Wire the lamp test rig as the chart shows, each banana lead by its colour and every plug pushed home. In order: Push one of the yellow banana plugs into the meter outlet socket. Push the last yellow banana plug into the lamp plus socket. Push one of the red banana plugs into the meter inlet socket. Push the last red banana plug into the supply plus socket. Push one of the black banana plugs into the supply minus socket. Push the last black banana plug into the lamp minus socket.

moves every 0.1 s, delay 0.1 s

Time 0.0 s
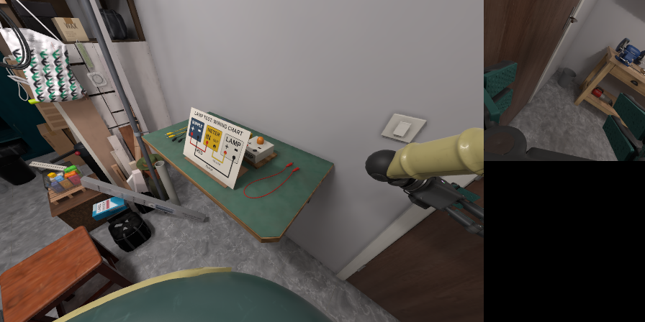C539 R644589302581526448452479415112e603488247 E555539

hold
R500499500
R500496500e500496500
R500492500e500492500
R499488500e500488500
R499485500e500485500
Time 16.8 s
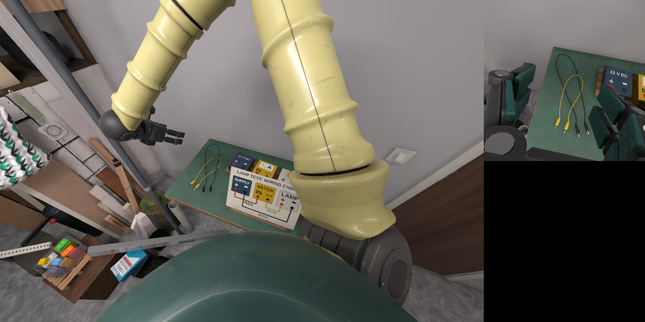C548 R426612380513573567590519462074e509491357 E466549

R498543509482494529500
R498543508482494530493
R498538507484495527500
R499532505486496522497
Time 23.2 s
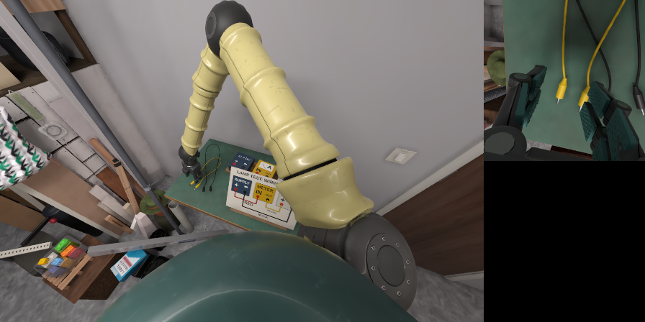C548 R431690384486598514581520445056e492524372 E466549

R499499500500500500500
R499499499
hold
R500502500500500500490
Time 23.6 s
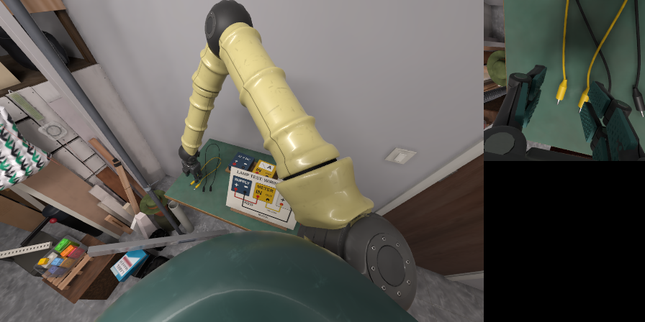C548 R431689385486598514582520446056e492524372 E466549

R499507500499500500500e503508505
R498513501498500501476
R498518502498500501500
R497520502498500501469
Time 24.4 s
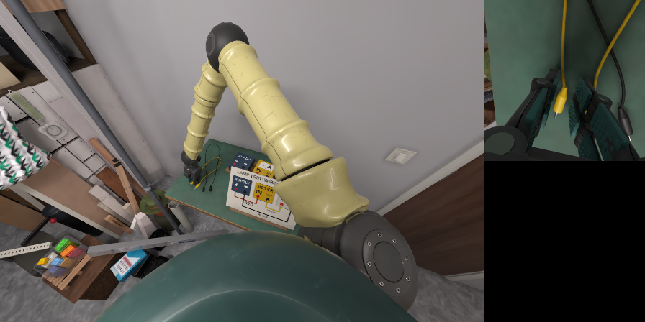C548 R430701385484598511581519445023e490535376 E466549

hold
R498504500500500500477
hold
hold
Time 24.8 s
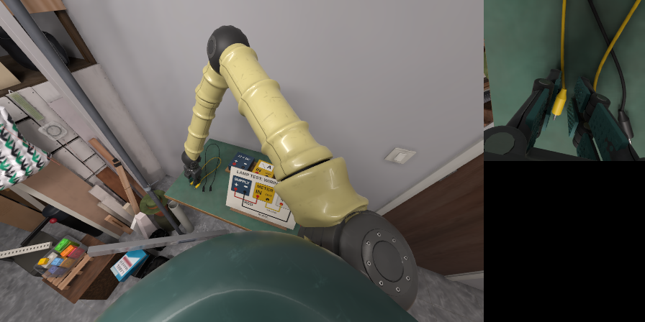C548 R430701386484598511581519445012e491536377 E466549

R499503501
hold
hold
R500496500
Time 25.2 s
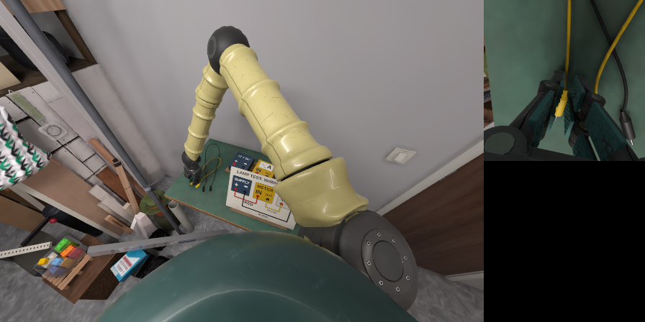C548 R429701386483598511581520445011e491536377 E466549

R503487499
R508472498501502500500
R515460498501505500500e520465494
R521452498500508500500
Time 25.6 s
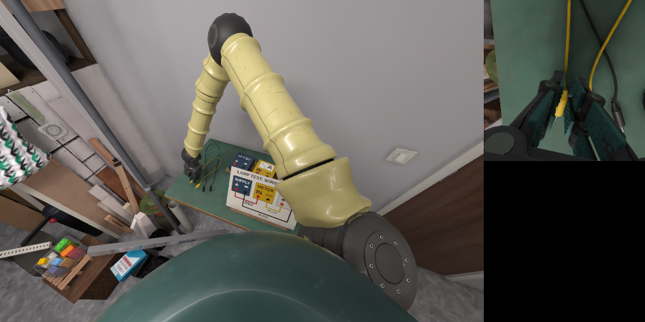C549 R432693385484598512580521443011e493530375 E466549

R526448500500511500500
R530449502501513500500e534454487
R534452504501515499500e538458487
R540461508501515495500e536467489
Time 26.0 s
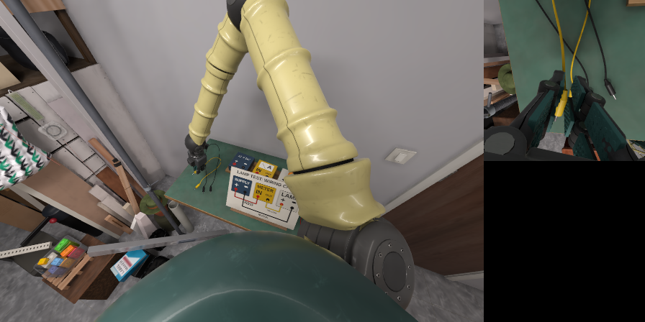C548 R444672386485598516569522431011e506510370 E466549

R545470513500515492500
R550482520500515488500
R554490525500515485500e519494500
R556494526501515483500e513498501
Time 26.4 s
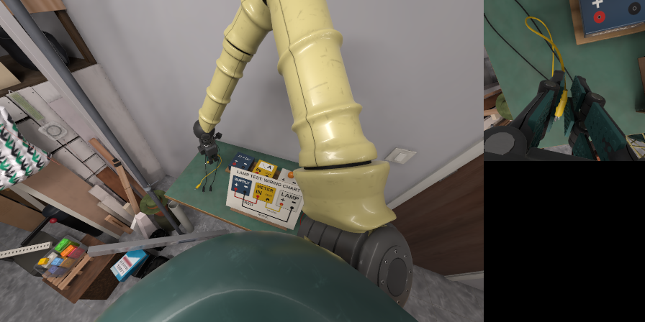C548 R464660393502598519554515417011e520499366 E466549

R558495527502514482500e504499500
R558496527502514481500e496500499
R557496525503514481500e489502499
R554498517504514479500e477505499
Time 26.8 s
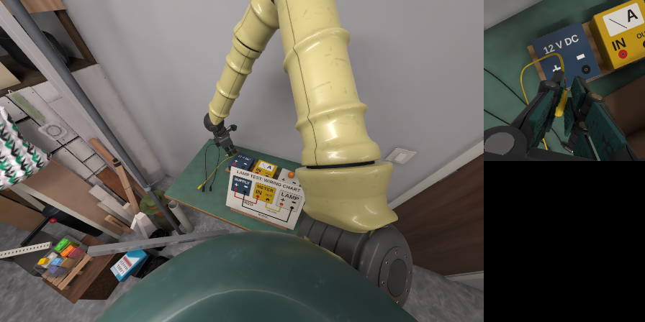C548 R488658404530594518538505408011e524498367 E466549

R550499509503513476500e465510500
R544502498502512472500e451519500
R540504489502512468500e441529501
R538506483502512465500e435539502
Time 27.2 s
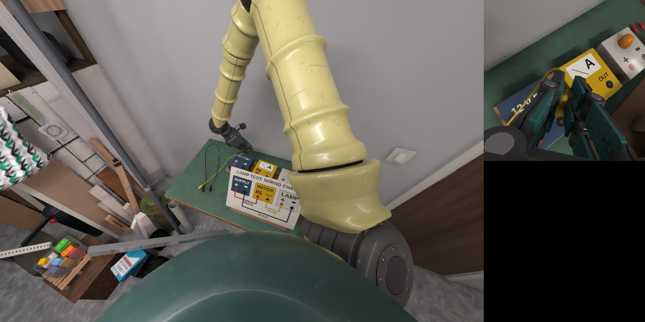C548 R510658407564576512521498402011e512502367 E466549

R535507481502511465500e436549503
R533509480502509466500e441556503
R530511479503507467500e448561503
R522516478503505472500e456561502
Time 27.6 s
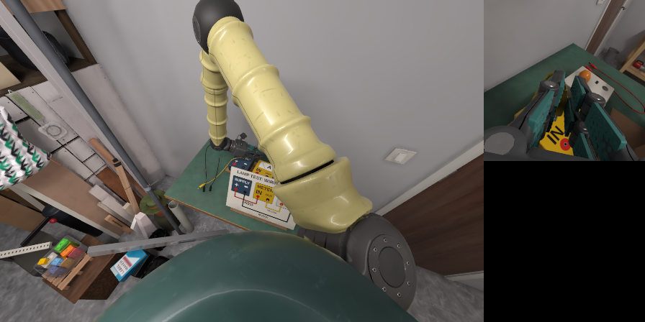C548 R525661399594535503504496400011e487521368 E466549

R515520476503503478500e463559500
R507522475502502485500e473548499
R502521476502501490500e480538498
R499516480501500494500
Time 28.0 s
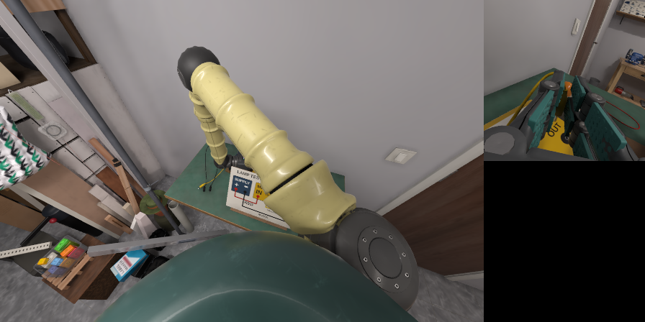C548 R531670389600507499500499400011e471544368 E466549

R499510485500500497500
R500505492
hold
hold
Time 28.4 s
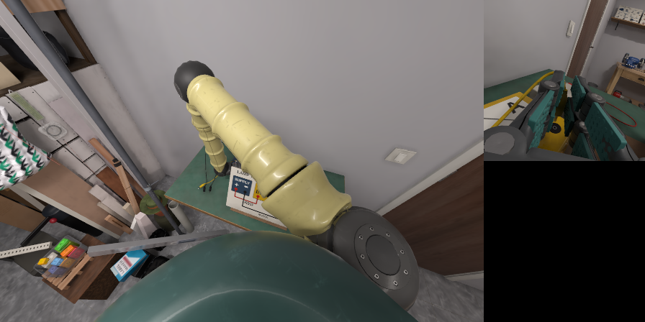C548 R531674384600503499500499400011e467552367 E466549

R499500500
hold
hold
hold
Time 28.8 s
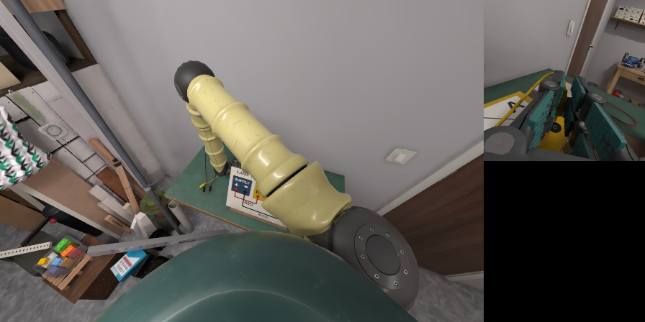C548 R530674384600503499499499400011e467552367 E466549

R504502498
R507504496
R505506497
R501506499
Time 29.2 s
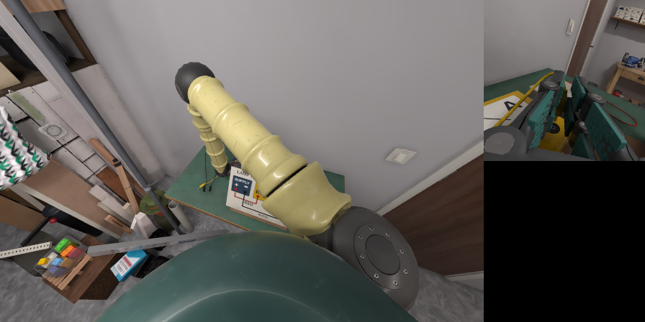C548 R532675383600503499499499400011e467553368 E466549

R500506500
R500506500
R500506499
R500506499
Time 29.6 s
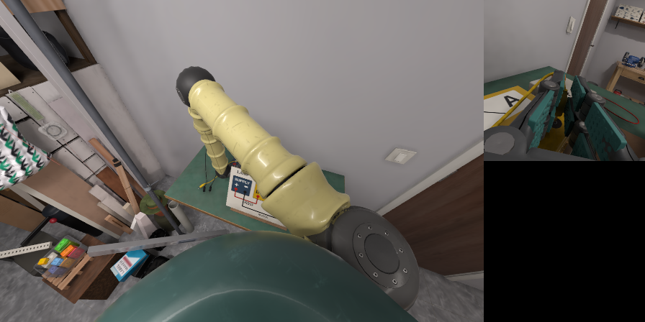C548 R532678383600503499499499400011e467556368 E466549

hold
hold
R500501500
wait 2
R500503500
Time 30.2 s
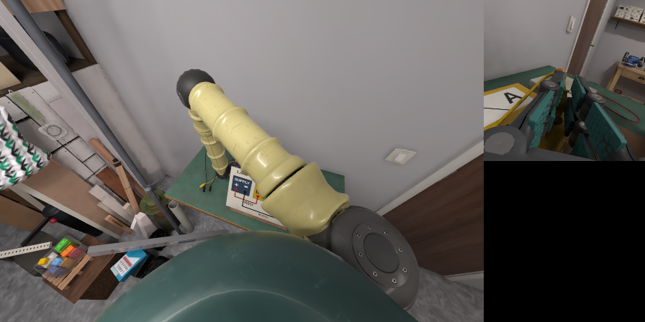C548 R532679383600502499499499400011e466558368 E466549

R500506500
R499507500
R500507500
R500508500
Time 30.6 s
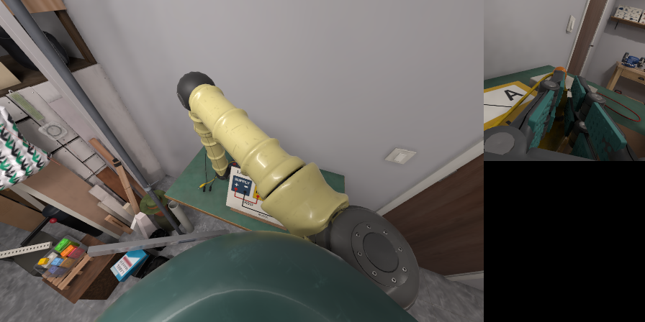C548 R532681383600501499499499400011e466560368 E466549

R499509500500500501500e503506503
R499507500
hold
R500504500
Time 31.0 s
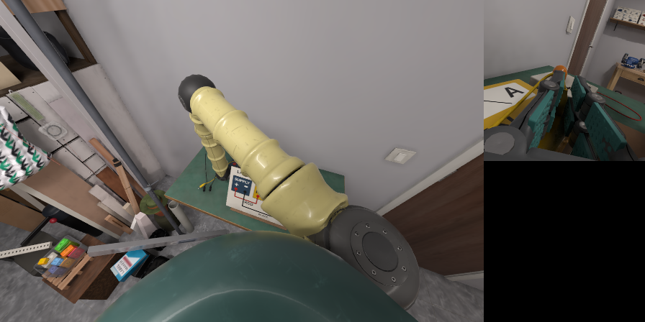C548 R532682383600500499499500400012e466562369 E466549

R500502500
R500501500
hold
hold
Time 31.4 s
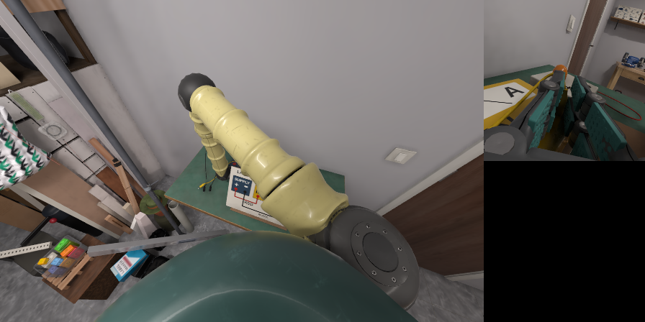C548 R532681383600501499499500400011e466561369 E466549

R500500500500500500500
hold
hold
hold
R500500500500500500516
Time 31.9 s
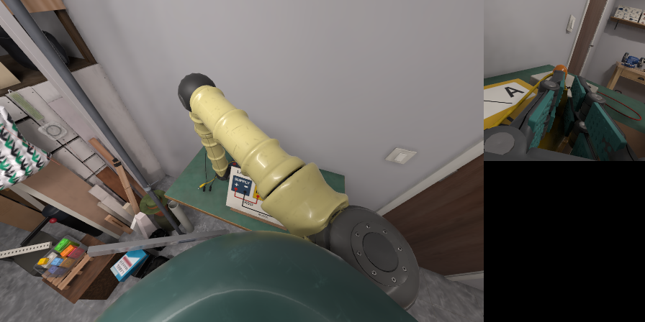C548 R532681383600501499499499400011e466561369 E466549

hold
R500500500501500501500
hold
R500500499
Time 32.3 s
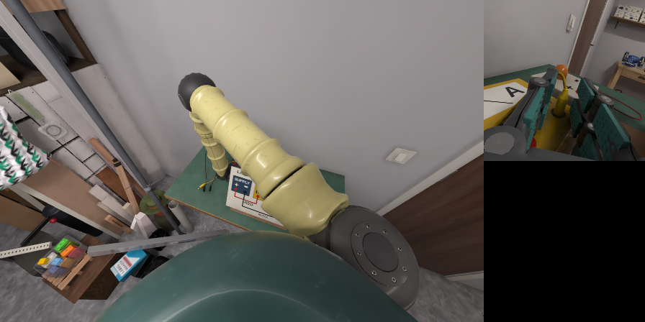C548 R532682383600502499499500400028e467560369 E466549

hold
hold
hold
R494499500
R487498500500500500503
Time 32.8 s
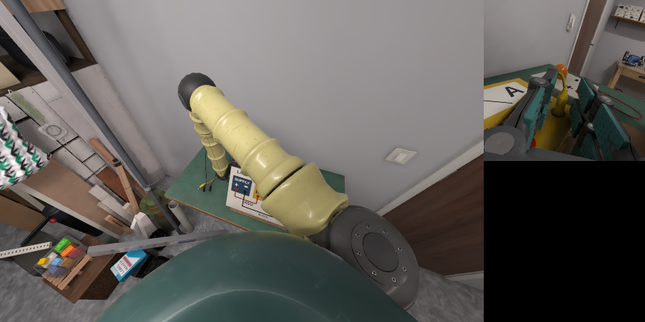C548 R531682382600502499499500400028e466560368 E466549

R476496500499500501500
R467494501499500502503
R456489502498500504500e493482491
R450486503497500507500e496477492
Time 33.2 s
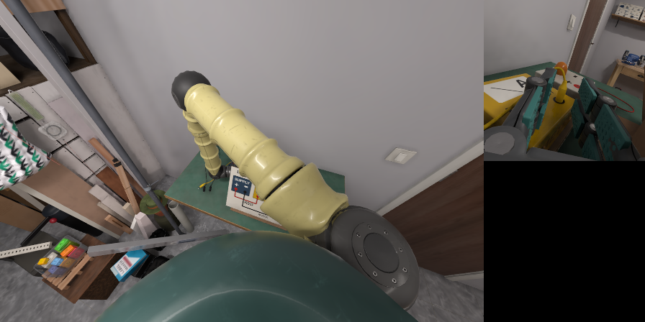C548 R517679383600506499499498400032e463556365 E466549

R450485504494499511500e502469494
R452486504490498515503e509465497
R457489504486497519500e519463503
R461492503482495522500e530461509
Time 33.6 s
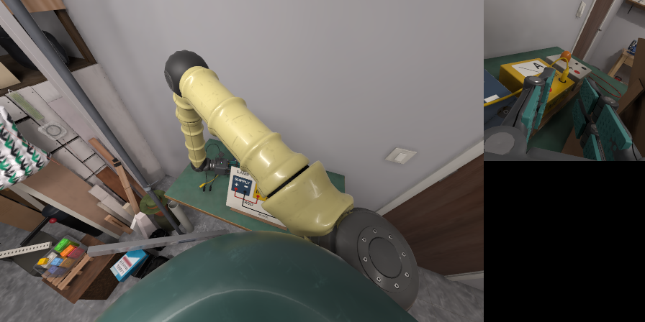C548 R498673385597523500503487401035e464545363 E466549

R465495503480492525500e539462513
R467497503479489527504e546464515
R469497501480486528500e549469515
R470498500481485528500e552474516
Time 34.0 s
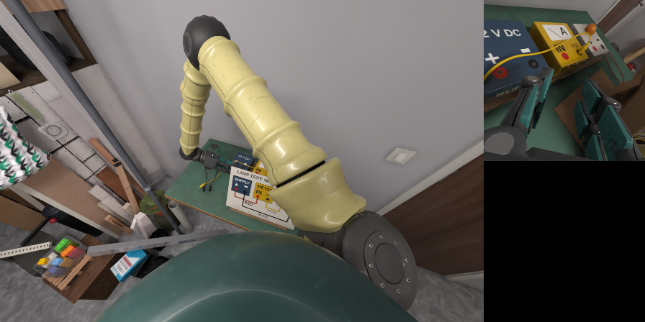C548 R483672386582557500525464410039e479530368 E466549

R472501498483483527500e552480516
R474503497484481527503e554487517
R477505494486479527500e555492517
R479507492488478527500e556498517
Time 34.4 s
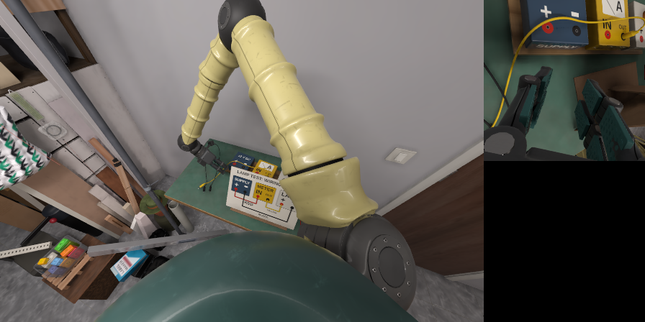C548 R471672385554584501562461432042e500521374 E466549

R480508490490477527500
R481509490492476527500
R481512490495475526500
R484516490498477524500
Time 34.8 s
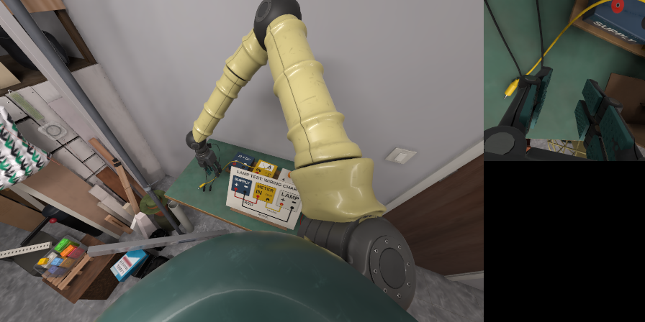C548 R462676381517599501592484464042e522521380 E466549

R488520490499480521500e528519511
R492523492500483517500e522521511
R496521494500488511500
R499517495500492507500
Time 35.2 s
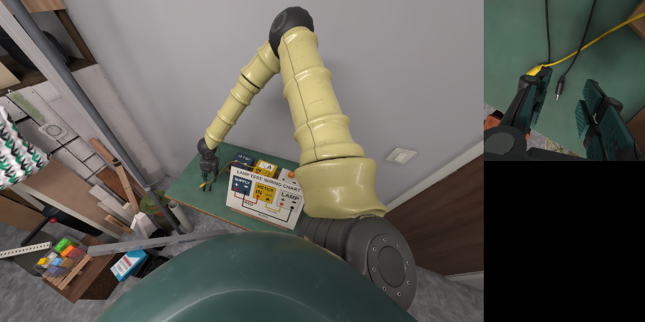C548 R457684378490599501599510491042e533528385 E466549

R500510497
hold
R500500499
hold
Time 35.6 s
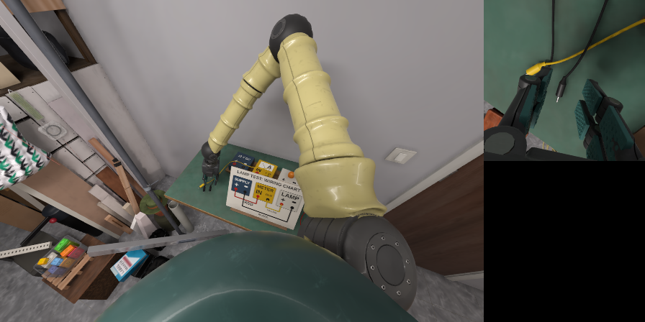C548 R457688377485599500599515496042e534531386 E466549

R500501499500500500493
R499505498
R498510496500500500483
R497517495
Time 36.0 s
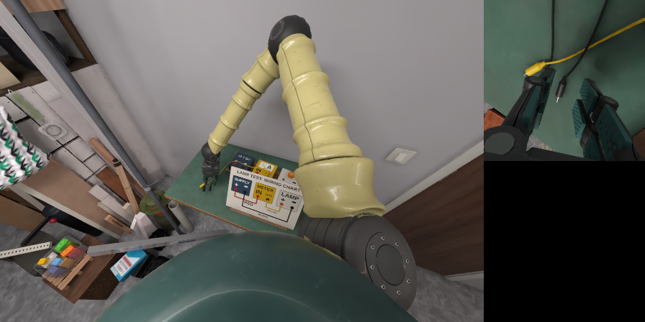C548 R456689376485599500599515496031e533532386 E466549

R497522495501500500496e489518505
R497523496
R497520497
R498514498
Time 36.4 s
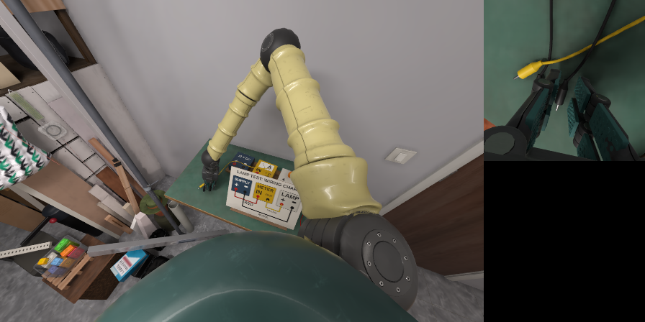C548 R455698375486599501599514496021e528539388 E466549

R498509499
R499504500
R499504500500500500478
hold
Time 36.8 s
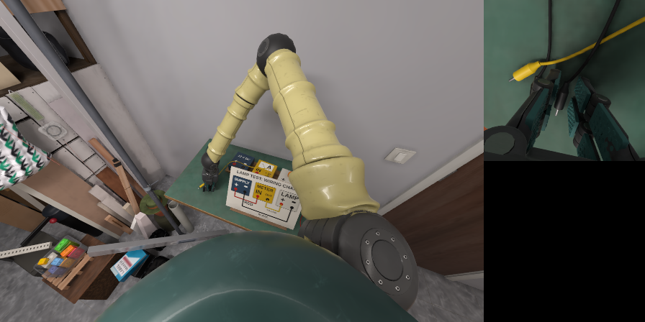C548 R455701375486599501599514496021e525542389 E466549

hold
hold
hold
hold
hold
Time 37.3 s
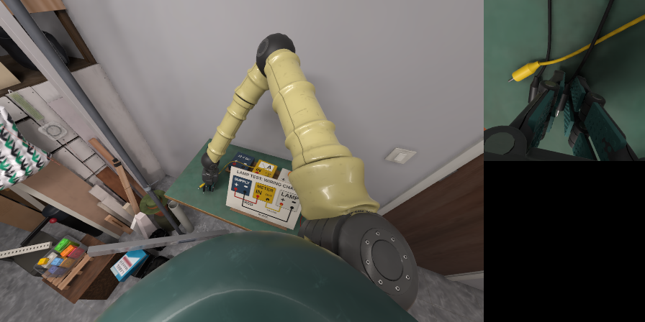C548 R455701375486599500599514496011e525542389 E466549

hold
R499496500
R498489501500501501500
R495480504500503501500e508487497
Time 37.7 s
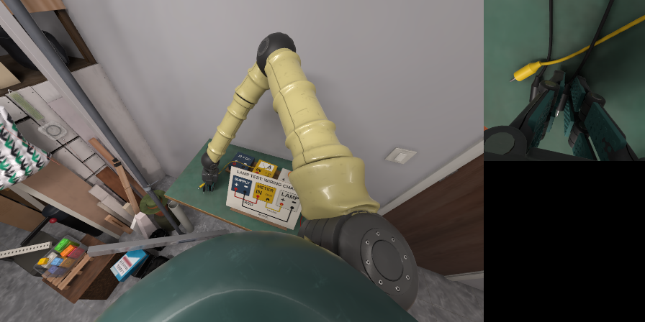C549 R455699374485599501599515496011e526540388 E466549

R490474508500506500500e506485496
R481473516500509499500e499484495
R473476523500513499500e492489495
R465486527500516500500e486499498
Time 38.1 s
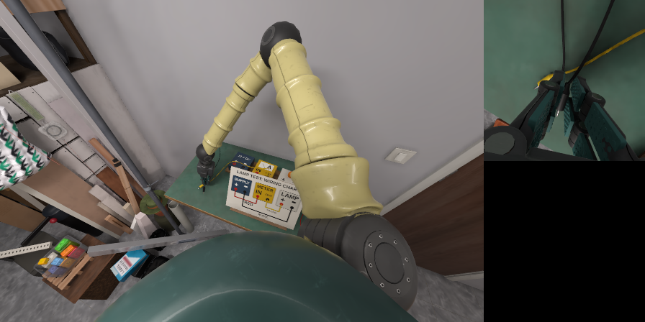C548 R448689380486599502598514485011e527535387 E466549

R463496531500518500500e480508500
R464506531501518501500e473515500
R468513527501516501500e473518500
R475518521501512501500e475519500
